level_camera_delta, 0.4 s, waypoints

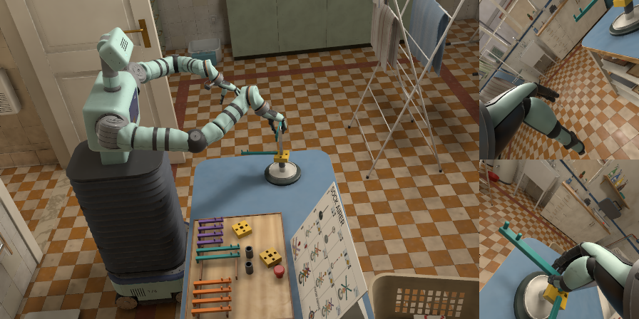R 46 1080 1559, 2 100 3, 96 -1 -26, 7, tips 13 29 104, 19 48 106, 5 49 105. L -155 1106 1878, 0 100 0, -100 0 -3, 81, tips 13 10 103, 18 -89 104, 3 -90 105. Base. Camera 1256, -6 61 79, 99 10 0

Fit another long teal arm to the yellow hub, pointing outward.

R519532486501500497493t502516494i499491497m500493497 L500500499 B500500500
